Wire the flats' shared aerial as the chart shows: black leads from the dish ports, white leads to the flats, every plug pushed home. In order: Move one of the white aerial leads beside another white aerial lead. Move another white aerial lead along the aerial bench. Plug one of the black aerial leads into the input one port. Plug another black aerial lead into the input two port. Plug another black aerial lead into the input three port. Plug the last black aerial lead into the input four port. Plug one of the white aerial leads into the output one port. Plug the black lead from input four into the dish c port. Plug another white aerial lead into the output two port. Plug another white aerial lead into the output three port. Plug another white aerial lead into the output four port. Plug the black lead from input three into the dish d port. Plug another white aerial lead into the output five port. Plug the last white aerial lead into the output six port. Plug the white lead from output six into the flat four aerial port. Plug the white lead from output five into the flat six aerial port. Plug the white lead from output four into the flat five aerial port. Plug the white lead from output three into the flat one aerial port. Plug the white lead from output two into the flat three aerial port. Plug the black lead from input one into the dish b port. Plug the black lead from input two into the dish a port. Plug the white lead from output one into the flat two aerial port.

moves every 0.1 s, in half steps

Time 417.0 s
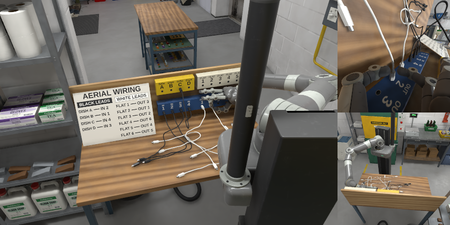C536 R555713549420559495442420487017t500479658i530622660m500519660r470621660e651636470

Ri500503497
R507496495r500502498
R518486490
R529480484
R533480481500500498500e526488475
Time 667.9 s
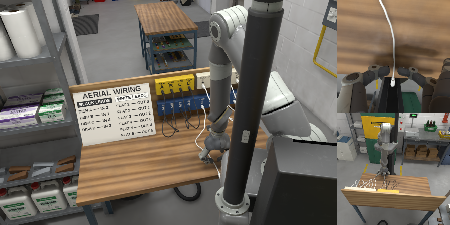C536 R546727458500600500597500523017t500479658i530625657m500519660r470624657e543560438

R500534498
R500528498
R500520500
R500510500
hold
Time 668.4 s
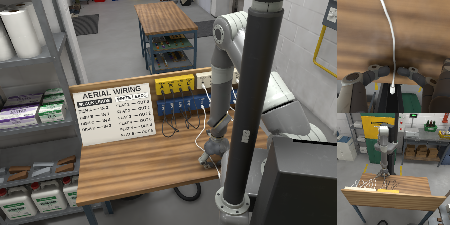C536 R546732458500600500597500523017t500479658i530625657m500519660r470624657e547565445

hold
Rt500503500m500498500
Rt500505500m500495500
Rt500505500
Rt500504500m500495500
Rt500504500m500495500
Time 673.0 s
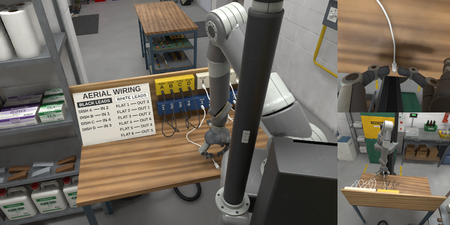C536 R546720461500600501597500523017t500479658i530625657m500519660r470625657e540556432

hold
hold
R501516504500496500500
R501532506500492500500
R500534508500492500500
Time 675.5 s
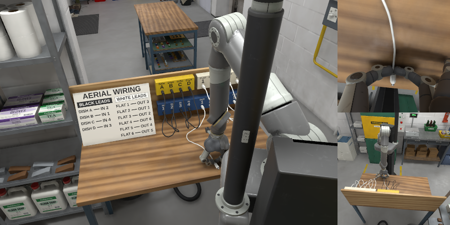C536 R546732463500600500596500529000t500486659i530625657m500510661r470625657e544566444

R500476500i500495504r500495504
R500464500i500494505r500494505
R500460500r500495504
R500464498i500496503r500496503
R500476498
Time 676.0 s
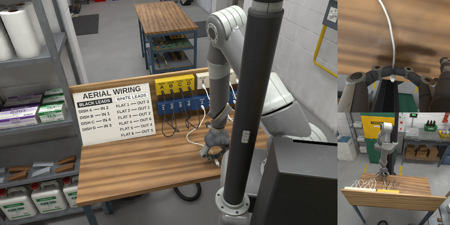C536 R546723462500600500596500529000t500486658i530618662m500509660r470618662e541559436

Ri500498502
Rr500499501
hold
hold
R502488512498512500500
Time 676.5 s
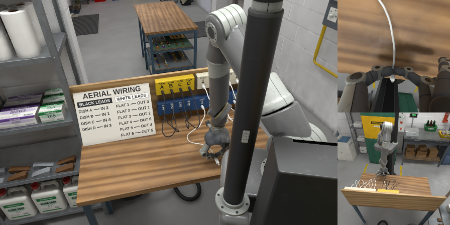C536 R546722462500600500596500529000t500486658i530616664m500509660r470616664e540558434

R503474526496528501500
R503460538496544503500
R505450548495558503500
R509442553493566504500
R509440555495570505500
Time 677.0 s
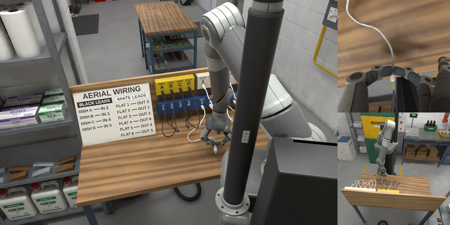C536 R548710473497600496599503483000t500486658i530616664m500509660r470616664e535556428

R511442553495572505500
R511446547495572507500
R512452540497572507500
R515456534499572506500
R515462526499572506500
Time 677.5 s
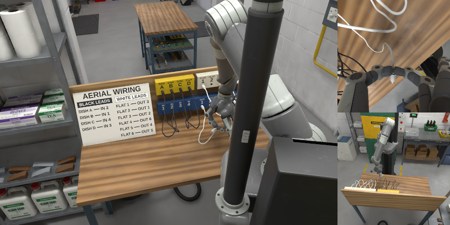C536 R551696486488599499564506423000t500486658i530616664m500508660r470616664e538552426

R516468519499572506500
R517472515501572506500m500495497
R517472515503572505500e500484480
R516470519503572505500e496488478
R513470526503570505500t500504498i500499500m500494497r500499501
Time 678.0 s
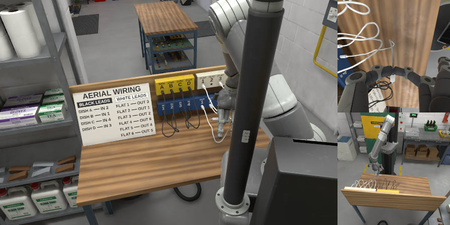C536 R556687491485598510498510400000t500486658i530616664m500508660r470616664e539548421

R510468541503570504500i500498501m500493496r500498501
R507464558502572502500t500505497i500498501r500497502
R501464575504570501500i500498502m500492495r500497502
R497464588504566499500t500506497i500497502m500491495r500497502
R496464595502562500500i500497502m500490494r500497502
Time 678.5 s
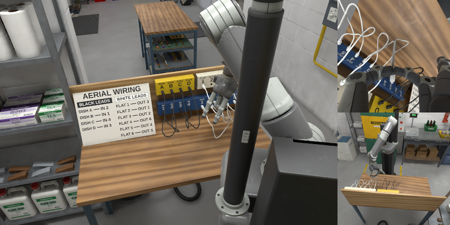C536 R557677509494598521436512424000t500486658i530613666m500508660r470613666e532552420

R495464597502560500500t500507496i500496502r500497502
R495466597502558500500i500497502m500489493r500497502
R492470593502556502500t500508496m500488493r500497502
R496484580502546500500t500508495i500497502m500487492r500497502
R496502562502532500500m500486492r500497502
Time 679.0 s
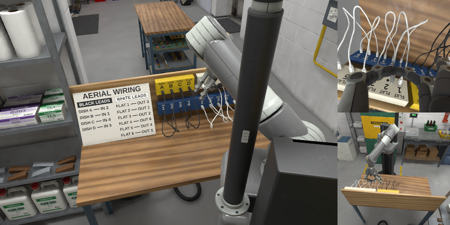C536 R556669534505598521406512467000t500487658i530609669m500508660r470609669e526567431

R496522544504518499500t500509495i500497502r500497502
R495538527502508502500i500497502m500485491r500497502
R497542517502502502500t500510494i500497502m500484490r500497502
R498534511i500497502m500483490r500497502
R499518504t500511493i500497502m500483489r500497502
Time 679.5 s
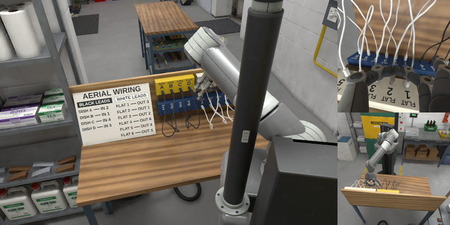C536 R555678542507597522404512476000t500487658i530605672m500508660r470605672e525576438

Ri500497502m500482488r500497501
Rt500512493i500497501m500481488
Rt500512492m500481487r500497501
R500500500498502500500t500513492i500497501m500480487r500497502
R499498506489504498500i500497501m500479486r500496502
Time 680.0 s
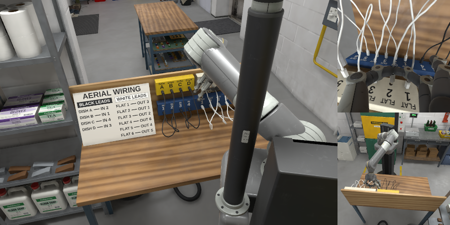C536 R555678542507597522404512477000t500487658i530600673m500508660r470600673e525576438

R500498512481506496500t500514491i500496502
R501500514485504495500m500478485r500497501
R500502512i500497502r500498501
R498500511r500498501
R498500511
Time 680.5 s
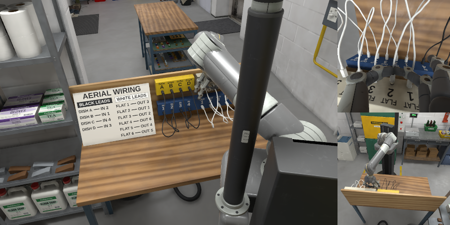C536 R555678545510599512403513478000t500487658i530596676m500508660r470596676e528582445

R498500513498496500500
R497498515498494500500i500499500
R495496517498494500500
R494498520498494500500
R492498522
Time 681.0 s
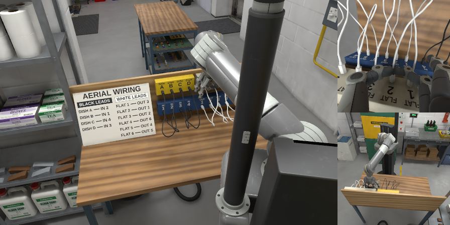C536 R555678548510599510404512473000t500487658i530594676m500508660r470595676e531584448

R492498522
R493498518
hold
hold
R495498515
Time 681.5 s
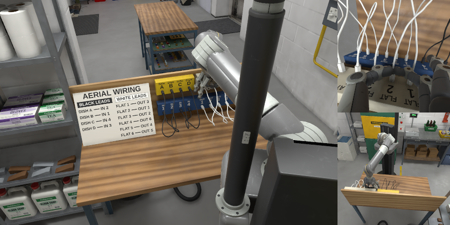C536 R554678549510599509404512473000t500487658i530594676m500508660r470595676e532585448

R496498511
R495498507
R497498505
R498498502
hold
hold
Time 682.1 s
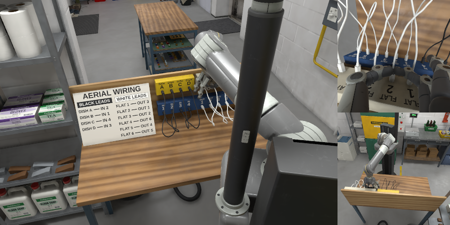C536 R554678548510599510404512473000t500487658i530594676m500508660r470595676e531584448

hold
Rt500509494i500508496m500485490r500507497
Rt500499498i500517491m500499496r500517491
Rt500493499i500525484m500510499r500527483
Rt500492500i500517489m500511500
Rt500491501i500514490m500511502
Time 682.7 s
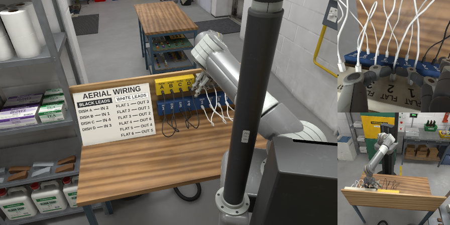C536 R555678549510599510405513473012t500481658i530617663m500516659r470616664e531584448

Rt500496500m500506501r500505496
Ri500505495m500504501r500506495
R493494497i500502498
R493480495r500508493
R492462491m500501500r500510491
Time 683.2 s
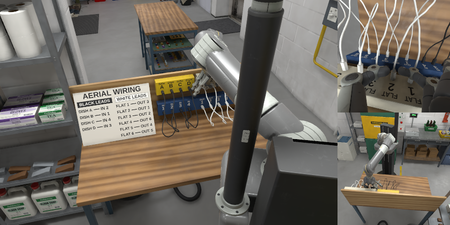C536 R555676548511599510405513473019t500478657i530625657m500521660r470614666e531583447

R494456479500500502500m500499500
R495456464499502504500r500514487
R500464437497506507500r500511490
R513474414495510505500m500499500
R517478401495510505500
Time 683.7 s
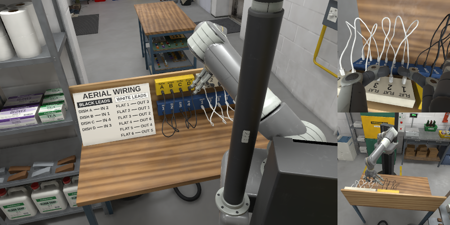C536 R556666532508599508403510478018t500478657i530625657m500520660r470623659e527571437

R518476396495512505500r500504496
R518476395493512505500r500503497
R518476395493512505500
R518476396493512504500
R516476395493512504500
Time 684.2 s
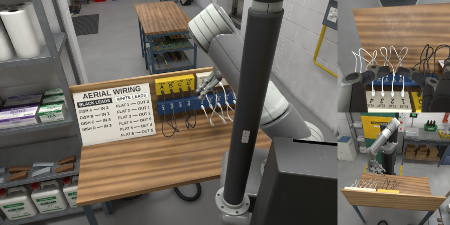C536 R560660503503600504401504489018t500478657i530625657m500519660r470623659e527554417

R515478399495512505500
R516480407495510505500
R514484428495508503500
R509490453494506501500
R504496479
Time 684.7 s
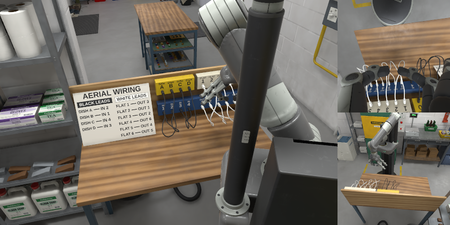C536 R563656483500600501400500497018t500478657i530625657m500519660r470623659e531543401

hold
hold
hold
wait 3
R500500498
hold
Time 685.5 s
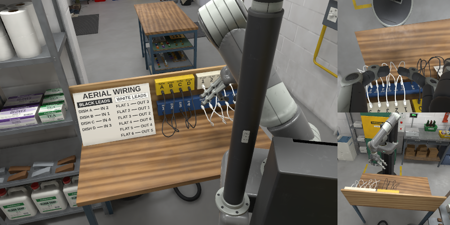C536 R563656483500600500400500497018t500478657i530625657m500519660r470623659e531543401

hold
hold
hold
hold
hold
